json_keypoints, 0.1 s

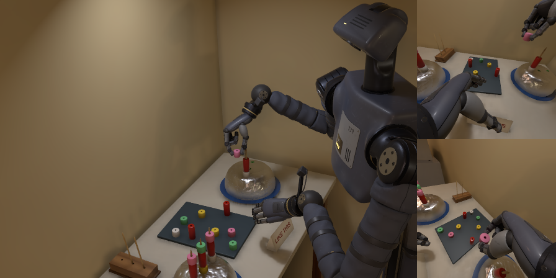R 358 -401 1048, 3 41 -91, 100 -7 0, 10, tips 15 28 124, 15 62 125, 7 44 69, -10 41 61, -22 40 55. L 271 -198 926, -15 -65 -75, -98 22 0, 96, tips 15 12 123, 21 -106 124, 4 -106 125, -13 -107 122, -28 -104 102. Camera 559 1065 1907, -6 -88 -48, -99 11 -7
{"right": {"points": [354.4, -449.5, 1157.3, 343.3, -399.5, 1047.7, 373.2, -401.7, 1047.8], "thumb": [15.4, 28.0, 124.1], "index": [15.3, 62.4, 125.0], "middle": [6.8, 43.6, 69.2], "ring": [-10.3, 40.6, 60.8], "little": [-21.6, 40.4, 55.0]}, "left": {"points": [288.3, -119.5, 1015.5, 214.2, -184.9, 926.1, 327.5, -210.1, 925.9], "thumb": [15.1, 12.0, 123.1], "index": [21.1, -105.7, 124.2], "middle": [4.0, -106.2, 125.3], "ring": [-12.5, -106.9, 121.5], "little": [-28.1, -104.4, 102.2]}}

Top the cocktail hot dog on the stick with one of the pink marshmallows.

{"right": {"points": [331.4, -493.0, 1174.1, 324.8, -443.4, 1064.6, 344.8, -444.8, 1064.6], "thumb": [15.6, 31.6, 123.4], "index": [16.4, 58.7, 124.5], "middle": [6.7, 43.5, 69.1], "ring": [-10.4, 40.7, 60.7], "little": [-21.1, 40.4, 54.9]}, "left": {"points": [288.4, -119.6, 1015.5, 214.4, -184.9, 926.0, 327.6, -210.1, 925.8]}}
